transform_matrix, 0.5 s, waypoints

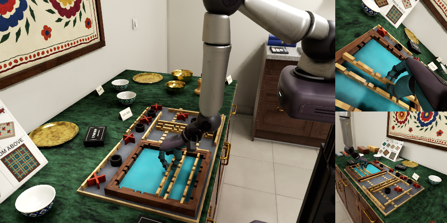R 477 184 60, 5 -2 -100, 100 0 5, 3, tips 15 37 124, 24 55 125, 7 55 125, -10 43 56, -21 40 55. Base. Camera 256 861 643, 28 -84 -46, -95 -32 -1
matrix: -0.001 0.999 0.048 0.477 1.000 0.003 -0.023 0.184 -0.023 0.048 -0.999 0.060; gripper: 0.003; thumb: 0.015 0.037 0.124; index: 0.024 0.055 0.125; middle: 0.007 0.055 0.125; ring: -0.010 0.043 0.056; little: -0.021 0.040 0.055
base: 0.000 0.000 0.000

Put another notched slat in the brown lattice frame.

matrix: -0.001 0.999 0.048 0.477 1.000 0.002 -0.007 0.184 -0.007 0.048 -0.999 0.055; gripper: 0.000; thumb: 0.016 0.050 0.120; index: 0.023 0.049 0.123; middle: 0.006 0.049 0.122; ring: -0.011 0.042 0.056; little: -0.021 0.039 0.056
